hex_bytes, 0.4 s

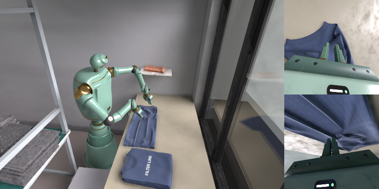R -1 986 1392, 45 86 23, -66 14 73, 4. L 103 996 1662, 35 93 11, 71 -19 -68, 19. Base. Camera 1877, 0 47 88, 100 -1 0

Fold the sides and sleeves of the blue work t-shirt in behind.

55AA959717BB74A9DBFFF9248A38CF9417D890ACD1800800800
